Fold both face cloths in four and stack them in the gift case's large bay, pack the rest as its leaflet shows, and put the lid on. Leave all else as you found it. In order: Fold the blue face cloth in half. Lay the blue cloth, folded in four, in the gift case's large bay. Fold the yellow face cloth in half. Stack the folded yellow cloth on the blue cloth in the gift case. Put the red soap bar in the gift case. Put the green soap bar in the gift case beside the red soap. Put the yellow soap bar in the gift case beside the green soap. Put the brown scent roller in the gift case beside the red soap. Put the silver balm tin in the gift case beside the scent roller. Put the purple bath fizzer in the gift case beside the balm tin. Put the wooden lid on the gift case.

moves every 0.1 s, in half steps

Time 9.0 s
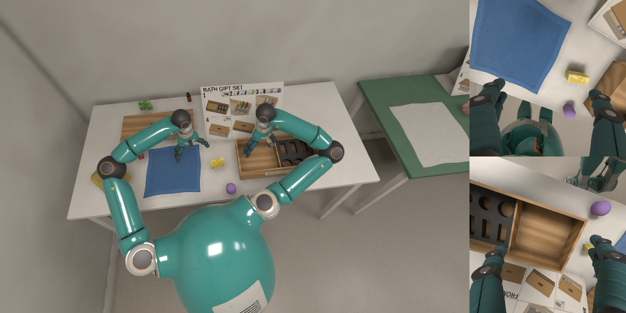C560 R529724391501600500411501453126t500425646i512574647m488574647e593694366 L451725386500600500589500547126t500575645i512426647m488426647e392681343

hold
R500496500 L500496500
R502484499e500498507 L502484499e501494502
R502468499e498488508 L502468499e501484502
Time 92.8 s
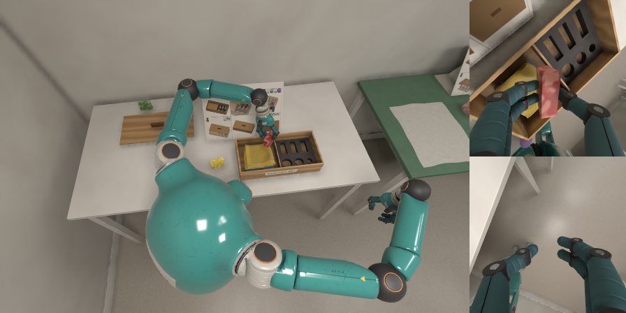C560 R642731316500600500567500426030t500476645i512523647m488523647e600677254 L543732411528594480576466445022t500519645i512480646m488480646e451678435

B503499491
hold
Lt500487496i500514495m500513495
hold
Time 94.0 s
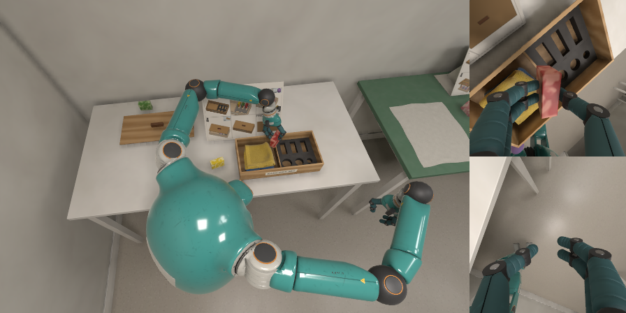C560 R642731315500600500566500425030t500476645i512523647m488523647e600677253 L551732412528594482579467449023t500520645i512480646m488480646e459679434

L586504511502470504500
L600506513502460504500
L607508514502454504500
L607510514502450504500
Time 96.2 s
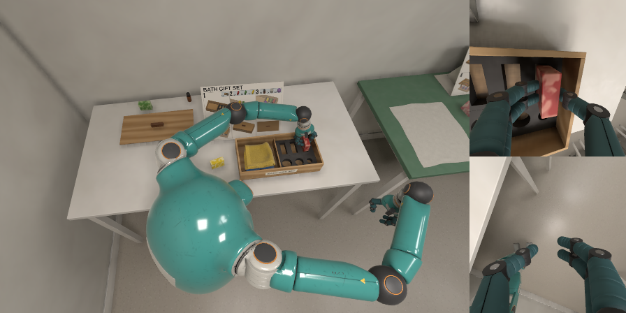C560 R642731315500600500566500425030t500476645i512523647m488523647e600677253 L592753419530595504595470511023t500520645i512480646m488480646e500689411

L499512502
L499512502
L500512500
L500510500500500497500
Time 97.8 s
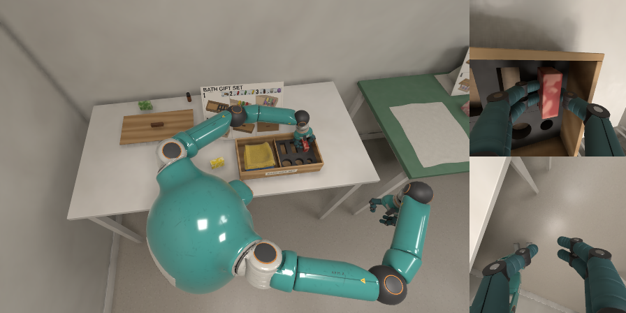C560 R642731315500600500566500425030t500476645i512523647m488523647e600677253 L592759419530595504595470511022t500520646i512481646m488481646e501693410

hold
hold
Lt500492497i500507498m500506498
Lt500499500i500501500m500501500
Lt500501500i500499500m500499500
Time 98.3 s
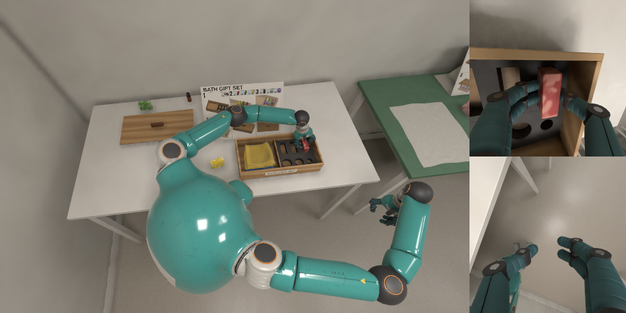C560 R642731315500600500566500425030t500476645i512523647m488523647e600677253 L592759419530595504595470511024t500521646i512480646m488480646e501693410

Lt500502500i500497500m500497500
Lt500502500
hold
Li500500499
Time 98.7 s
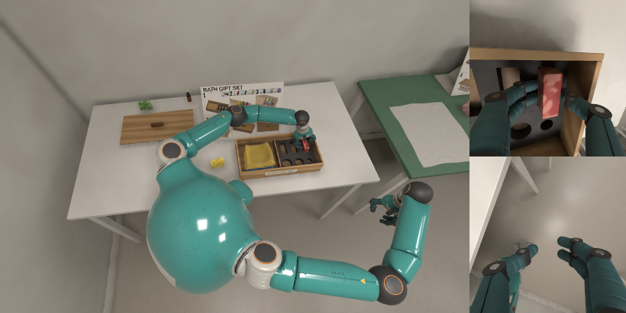C560 R642731315500600500566500425030t500476645i512523647m488523647e600677253 L592759419530595504595470511029t500524646i512478647m488477646e501693410

Li500501500
Li500500501
hold
Li500499500m500499500
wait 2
L500486500
L497468500
L486444498500498500500
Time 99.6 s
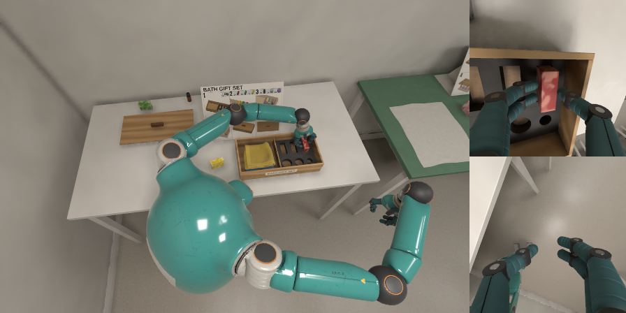C560 R642731315500600500566500425030t500476645i512523647m488523647e600677253 L592756419530595504595469511030t500524646i512477646m488477646e500691411

L470430498499496502500
L446426498497492503500
L423436496495488503500
L398454498492482506500
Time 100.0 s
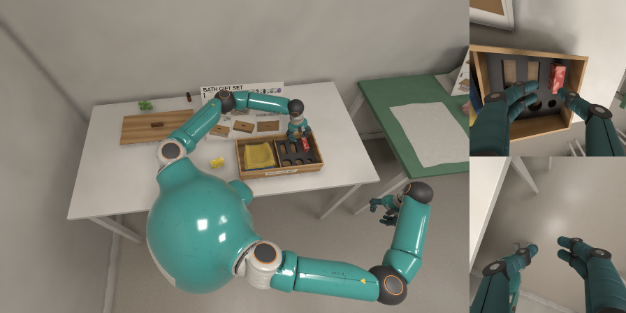C560 R642731315500600500566500425030t500476645i512523647m488523647e600677253 L578740418529596504594471518030t500524646i512477646m488477646e489682421

L382474500491478508500
L374490501488474511500
L371498501487472512500
L371502501487472512500
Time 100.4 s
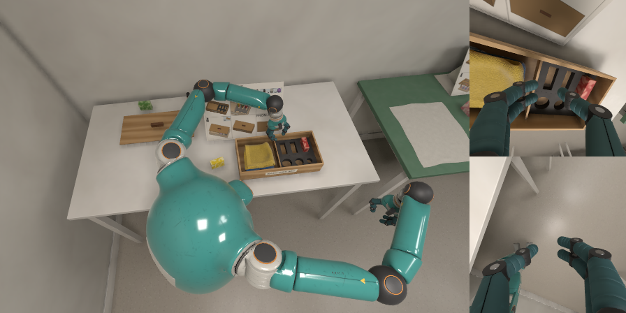C560 R642731315500600500566500425030t500476645i512523647m488523647e600677253 L551738419521598501590480538030t500524646i512477646m488477646e468677432

L368502501485472514500
L370500503485472514500
L370502503487472512500
L370502503488472514500e394472500
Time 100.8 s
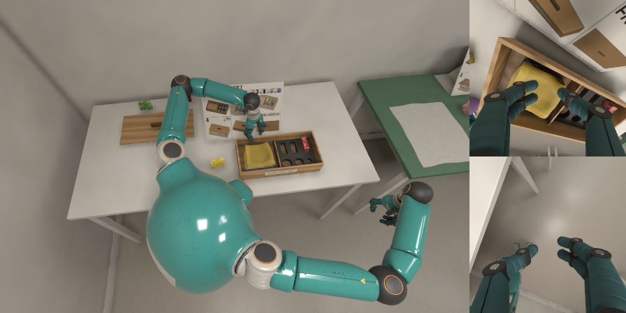C560 R642731315500600500566500425030t500476645i512523647m488523647e600677253 L523739419514599496582491557030t500524646i512477646m488477646e445674436

L370500503490472515500e396468491
L370500503490472515500
L370502503492472515500
L371500504494472513500
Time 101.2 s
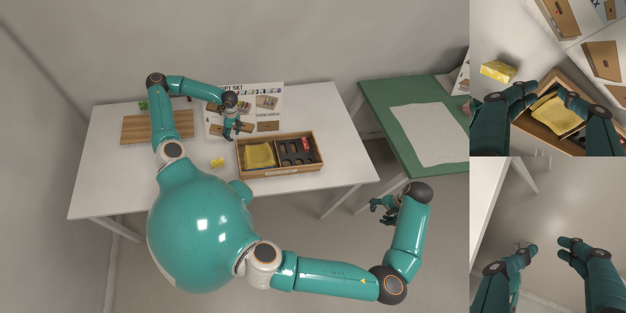C560 R642731315500600500566500425030t500476645i512523647m488523647e600677253 L495739419505600492568502573030t500524646i512477646m488477646e422668432

L373500503494472513500
L371500501497472513500
L370500503499472513500
L371500507501472511500
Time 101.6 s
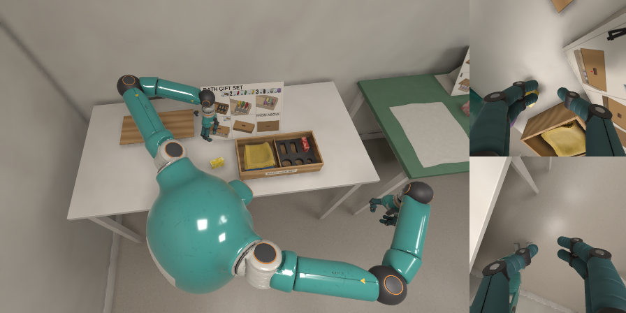C560 R642731315500600500566500425030t500476645i512523647m488523647e600677253 L467739420499600490551509586030t500524646i512477646m488477646e399660420

L372500512504472511500
L375500524506472511500
L379500535508472509500e441466416
L382500546510472506500e452472421
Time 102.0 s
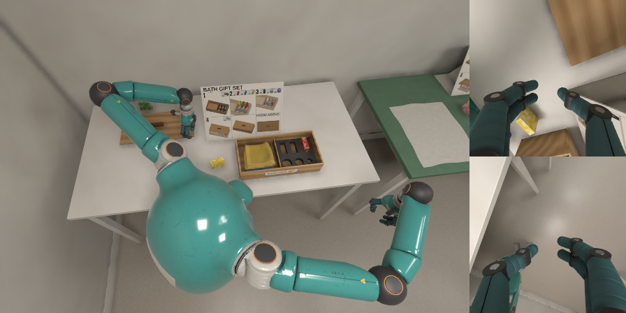C560 R642731315500600500566500425030t500476645i512523647m488523647e600677253 L440739426494600494531507595030t500524646i512477646m488477646e384651402

L386500557513472503500e464476429
L391500567516472503500e475480443
L397500575517472502500e483486459
L400500580521472500500e488492471
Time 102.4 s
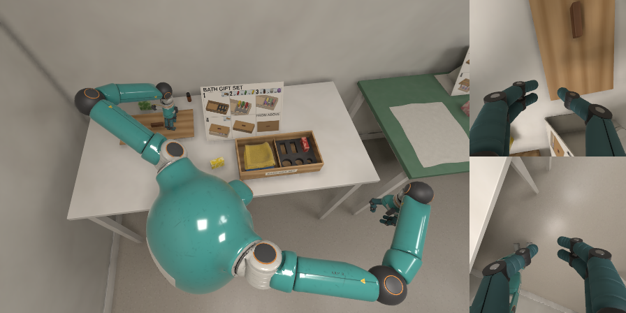C560 R642731315500600500566500425030t500476645i512523647m488523647e600677253 L417739441494600504510496599030t500524646i512477646m488477646e378647389

L402502584521472500500e493498483
L405502587521472497500e497504495
L406502588520472496500e499508504
L406502588518472497500e501512514
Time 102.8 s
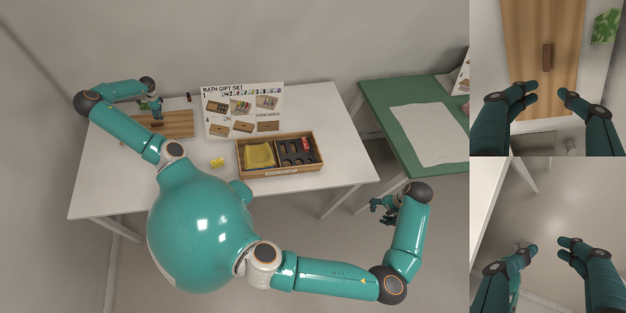C560 R642731315500600500566500425030t500476645i512523647m488523647e600677253 L397740460494598517489482598030t500524646i512477646m488477646e376648387

L405502590517474496500e503518524
L408502590513480498500e508524536
L409502588508486499500e513530546
L416510583506492500500
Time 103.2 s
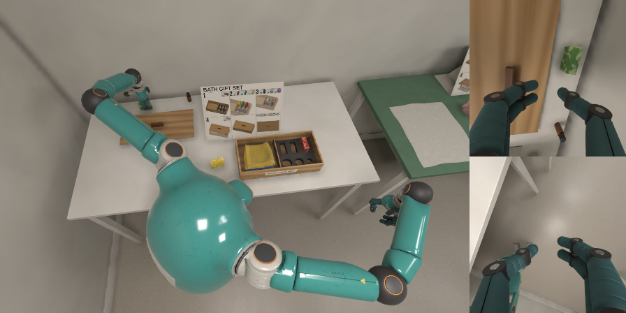C560 R642731315500600500566500425030t500476645i512523647m488523647e600677253 L377740479494597524475475594030t500524646i512477646m488477646e378653395

L424516577503496500500
L442518560502498501500
L458518545
L476512524
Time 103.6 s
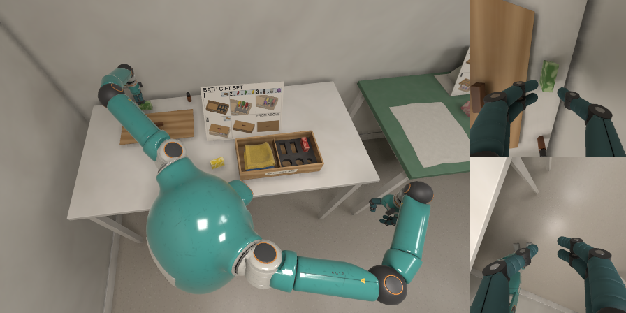C560 R642731315500600500566500425030t500476645i512523647m488523647e600677253 L365744490493597524474475593030t500524646i512477646m488477646e385659408

L491506511
L497502503502500501500
hold
hold
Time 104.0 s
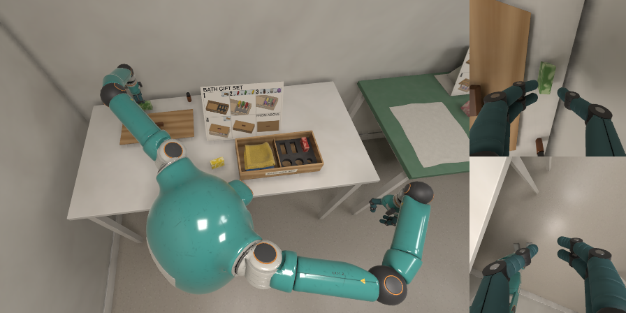C560 R642731315500600500566500425030t500476645i512523647m488523647e600677253 L364745491493597525474474593030t500524646i512477646m488477646e386660410

L500506503500502500500t500504499i500496500m500496500
L499510504500506500500t500508499i500492500m500492500
L499518507500510500500
L498524511500512500500t500505500
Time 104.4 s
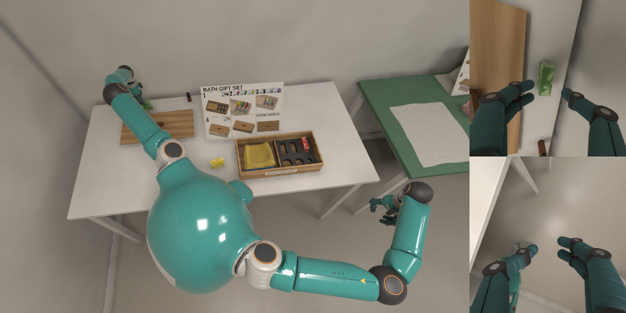C560 R642731315500600500566500425030t500476645i512523647m488523647e600677253 L364747492494597525479474594044t500531645i512470646m488470646e388661411

L498528514500514500500
L497530513500514500500
L496532510500512500500
L498534506500508500500
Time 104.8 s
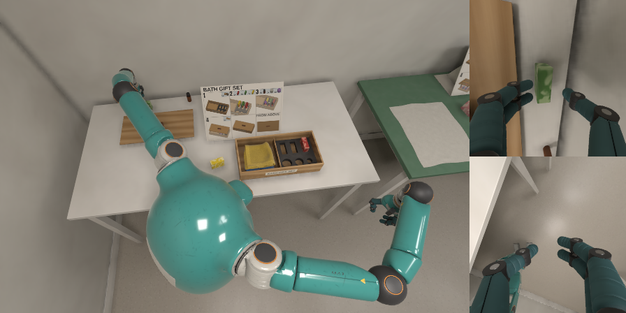C560 R642731315500600500566500425030t500476645i512523647m488523647e600677253 L364754495496597526488474596046t500532645i512469646m488469646e393665418

L499536502e511522515
L498536499500502500500e503522508
L498528499
L502518501
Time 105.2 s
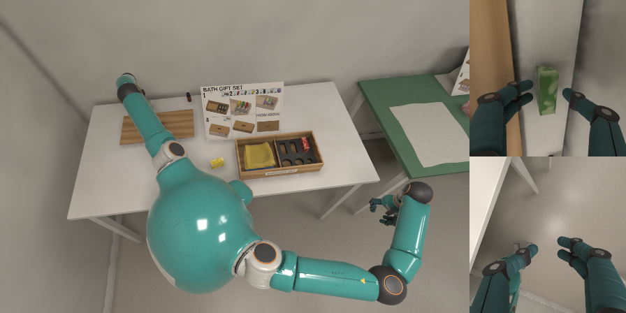C560 R642731315500600500566500425030t500476645i512523647m488523647e600677253 L364760495497597526489474596046t500532645i512469646m488469646e395670420

hold
L500502500
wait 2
Lt500496500i500504500m500504500
Lt500495500
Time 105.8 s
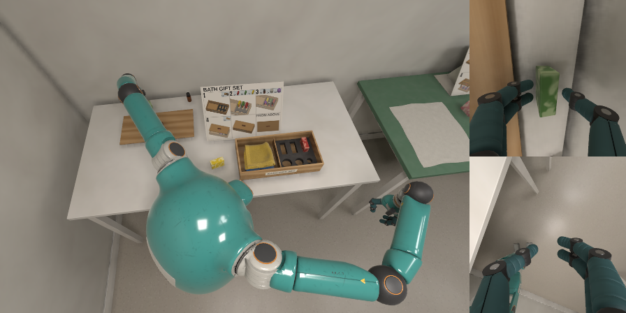C560 R642731315500600500566500425030t500476645i512523647m488523647e600677253 L364761495497597526489474596043t500530645i512471646m488470646e395671421

Li500504500m500504500
Lt500495500i500504500m500504500
Lt500496500i500504500m500504500
Lt500496500i500504500m500504500
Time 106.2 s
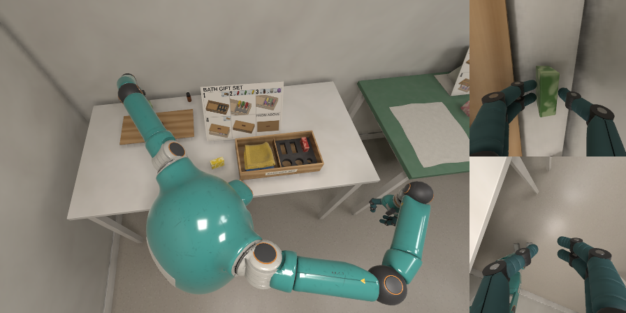C560 R642731315500600500566500425030t500476645i512523647m488523647e600677253 L364761495497597526489474596033t500525645i512475646m488474646e395671421

Lt500496500i500504500m500504500
Lt500496500i500504500m500504500
Lt500496500i500504500m500504500
Lt500496500i500504500m500504500
Lt500499500i500500501m500499500
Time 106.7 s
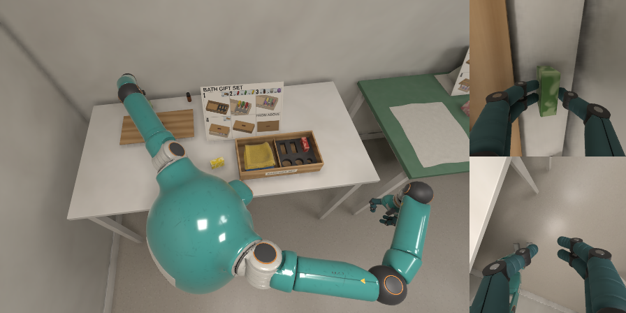C560 R642731315500600500566500425030t500476645i512523647m488523647e600677253 L364761495497597526489474596025t500521646i512479647m488479647e395671421

Lt500494498i500504499m500504499
Lt500488495i500509497m500509497
Lt500484493i500513495m500512496
Lt500485494m500512496
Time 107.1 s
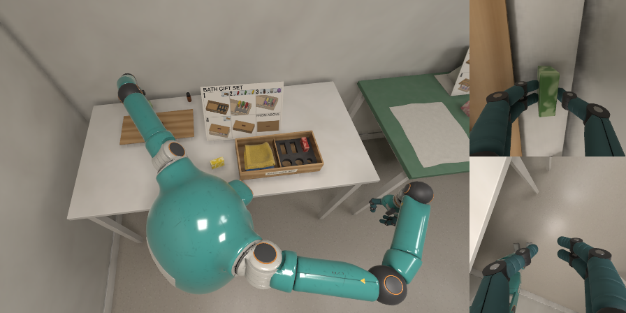C560 R642731315500600500566500425030t500476645i512523647m488523647e600677253 L364761495497597526489474596022t500518644i512480646m488479646e395671421

Li500513496m500513496
hold
hold
L501492498t500486495
L504480498
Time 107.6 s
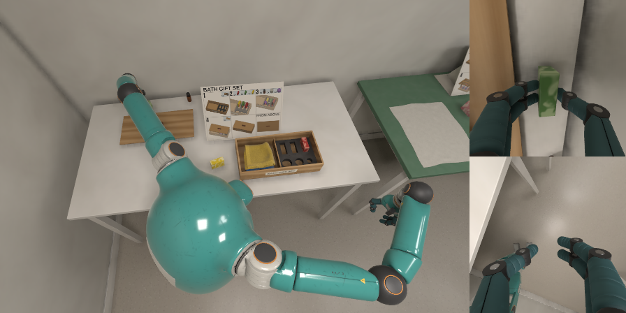C560 R642731315500600500566500425030t500476645i512523647m488523647e600677253 L364760495497597526489474596022t500519644i512480647m488480646e395670421

L507466498
L514454493
L529446488
L544444483
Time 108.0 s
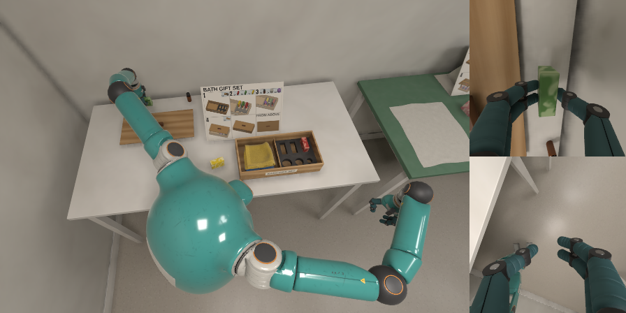C560 R642731315500600500566500425030t500476645i512523647m488523647e600677253 L369750493497597526489474596022t500519644i512480647m488480646e391663415

L558450476e472454454
L569456470
L575464470
L572468473
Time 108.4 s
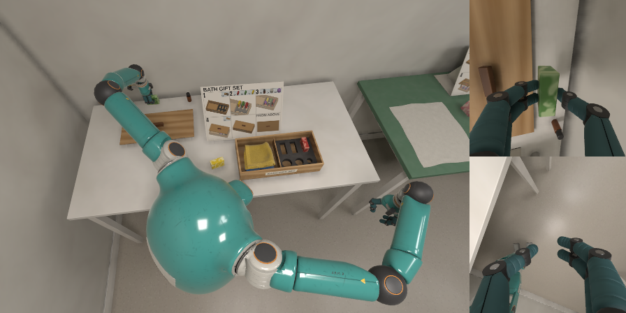C560 R642731315500600500566500425030t500476645i512523647m488523647e600678253 L383741487496596526489474596022t500518644i512480647m488480646e385653405

L557478478
L539484483
L522490490
L511496496
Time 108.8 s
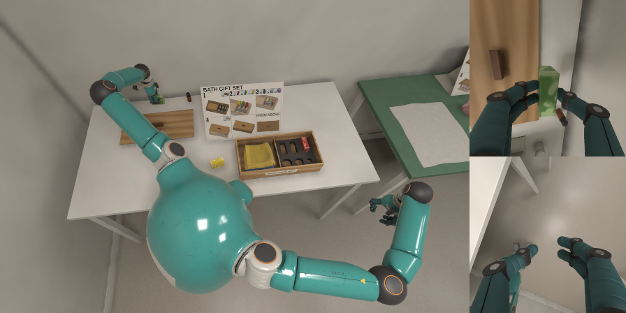C560 R642731315500600500566500425030t500476645i512523647m488523647e600677253 L391738484497597526489474596022t500518644i512480647m488480646e385650402

L504500498
hold
hold
L506498490498502499500
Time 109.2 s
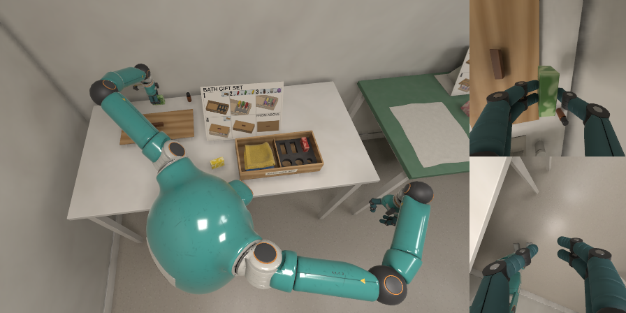C560 R642731315500600500566500425030t500476645i512523647m488523647e600677253 L391738484497597526489474596022t500518644i512480647m488480646e385650402

L515498476497506500500
L530496457495512503500
L543494439492516503500
L553494421486520504500e490480469
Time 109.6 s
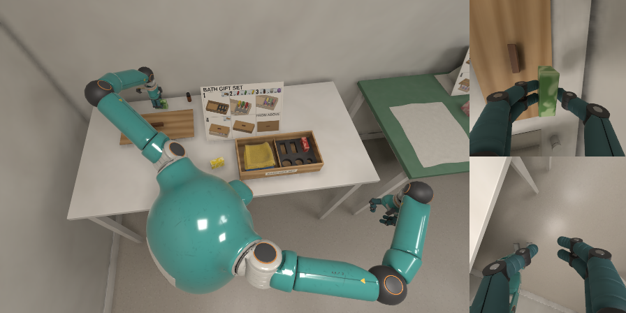C560 R642731315500600500566500425030t500476645i512523647m488523647e600677253 L398737473497598521499479598022t500518644i512480647m488480646e384646398

L561494410482522505500e490482469
L566494406482524505500
L568494405479524506500
L566494406479524506500
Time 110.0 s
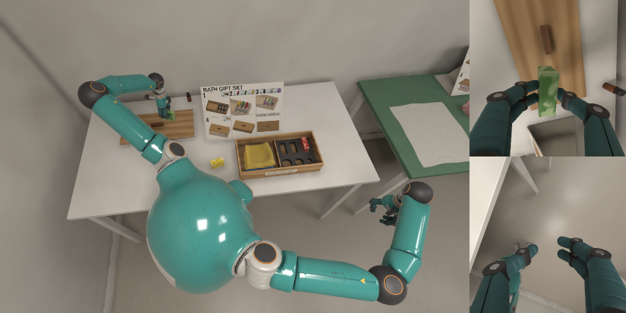C560 R642731315500600500566500425030t500476645i512523647m488523647e600677253 L412736452495600508517493598022t500518644i512480647m488480646e382642392

L566494406480526504500
L569494409480526501500t500487496i500514495e497498495
L575492414482524500500e498506506
L586492424484524500500e504512522
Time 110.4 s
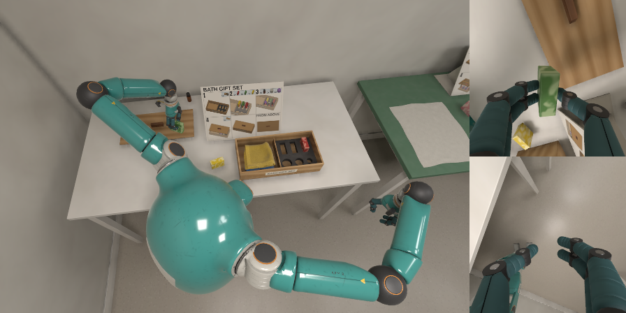C560 R642731315500600500566500425030t500476645i512523647m488523647e600677253 L428735433493600497535505593022t500519645i512480646m488480646e382641391

L593494433486526498500e511518536
L600494444488526495500e516528551
L605494454491524492500
L608494465494524492500
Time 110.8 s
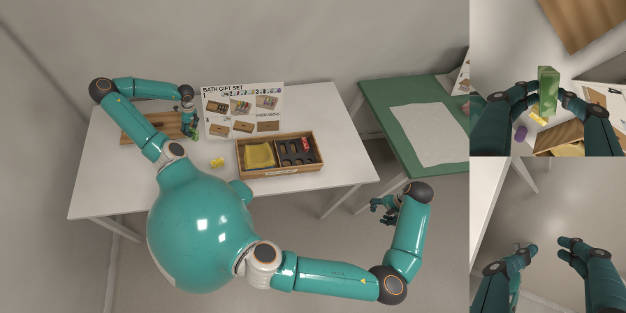C560 R642730315500600500566500425030t500476645i512523647m488523647e600677253 L449733421495599491552510585022t500519645i512480646m488480646e386646401

L610498474495526493500
L617498485498526490500
L617498494501524490500
L617500497501524490500
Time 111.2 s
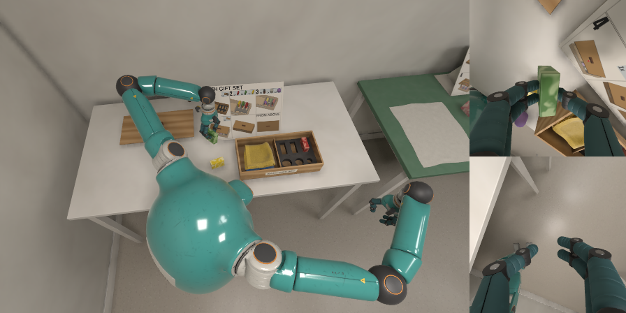C560 R642731315500600500566500425030t500476645i512523647m488523647e600677253 L474733418499600491568507573022t500519645i512480646m488480646e398660420

L616500498504526490500
L618500500505526488500e600556556
L619498498505524488500e602546544
L619500498506524490500
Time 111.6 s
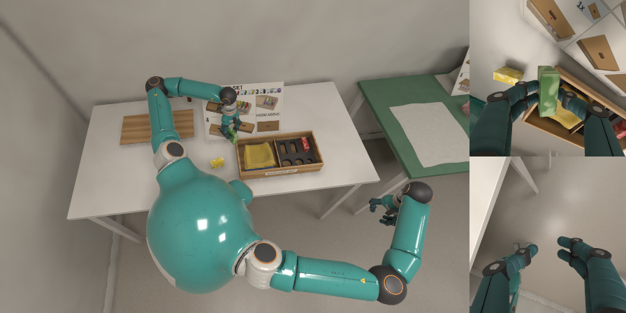C560 R642731315500600500566500425030t500476645i512523647m488523647e600678253 L496733418504600493579501561022t500519645i512480646m488480646e420673433

L616498498509526489500
L615502497509526489500
L616500498509524489500
L619500498509524489500
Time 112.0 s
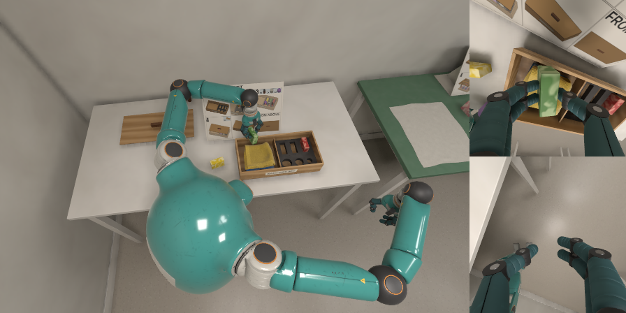C560 R642731315500600500566500425030t500476645i512523647m488523647e600677253 L521733418510599498589492545022t500519645i512480646m488480646e443680436

L616500498509526489500
L616500498511526491500
L615500500511524491500
L618500500508522491500
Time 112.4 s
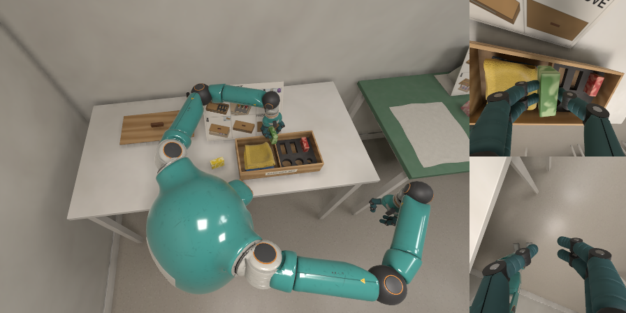C560 R642731315500600500566500425030t500476645i512523647m488523647e600677253 L550733418517598502595483524022t500519645i512480646m488480646e464684433

L615502500507520492500
L605516499505516494500
L592530501504512495500
L572550502
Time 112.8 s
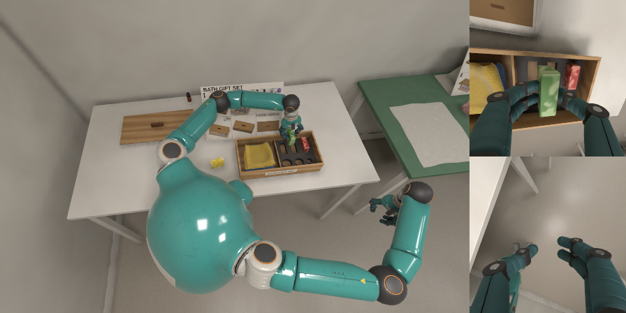C560 R642731315500600500566500425030t500476645i512523647m488523647e600677253 L571737418520598503597479513022t500519645i512480646m488480646e484686425

L554560502501502498500
L531560504
L516550503
L506532502
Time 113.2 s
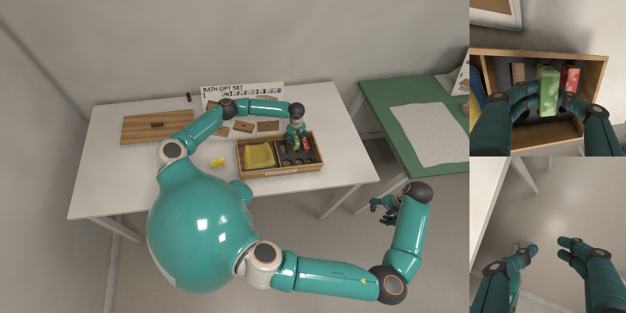C560 R642731315500600500566500425030t500476645i512523647m488523647e600677253 L578749418520598503597479513022t500519645i512480646m488480646e491692419

L503516500
L500504500501500498500
hold
hold
hold
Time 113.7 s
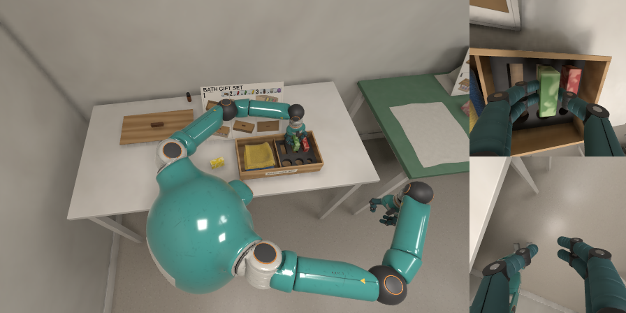C560 R642731315500600500566500425030t500476645i512523647m488523647e600677253 L578750418521598504597479513022t500519645i512480646m488480646e491693419

L500502500
L498506499500500497500
L498508499
L498510499500500497500
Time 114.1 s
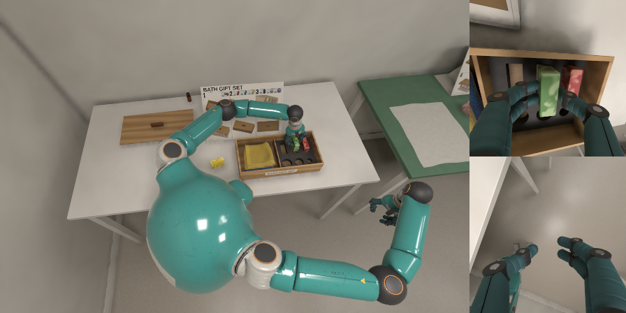C560 R642731315500600500566500425030t500476645i512523647m488523647e600677253 L578751418523597504597477513022t500519645i512480646m488480646e490693420

L500510497
L498510499501500498500
L500510500
L500512500
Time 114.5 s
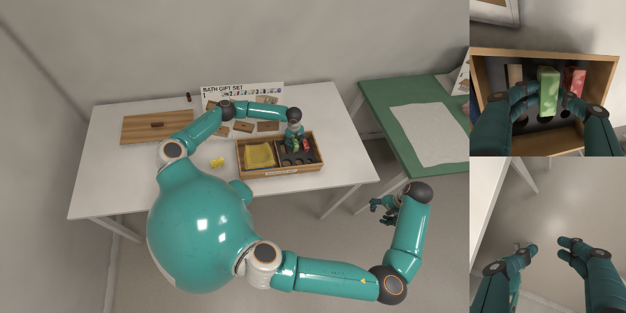C560 R642731315500600500566500425030t500476645i512523647m488523647e600677253 L578754418524597504596476513022t500519645i512480646m488480646e489695420

L500512500
L500510500
L500510500
L498510499
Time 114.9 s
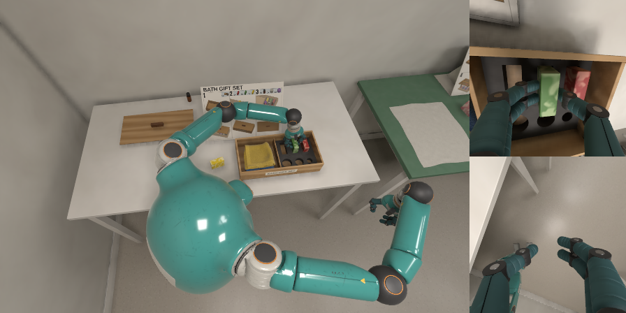C560 R642731315500600500566500425030t500476645i512523647m488523647e600677253 L578756418523597504596476513022t500519645i512480646m488480646e490696419

L500512500
L500510500
L500510500
L500510500
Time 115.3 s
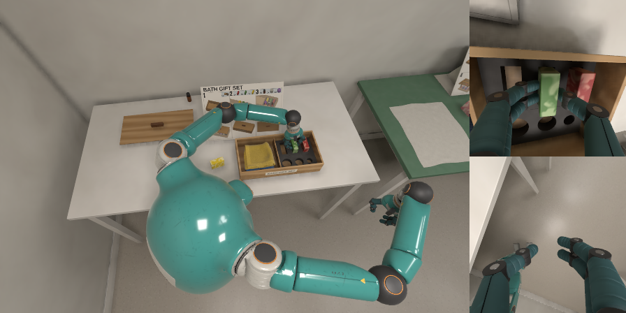C560 R642731315500600500566500425030t500476645i512523647m488523647e600677253 L578759418524597504596476513022t500519645i512480646m488480646e489697419

L500512500
L498514499
L500500500
hold
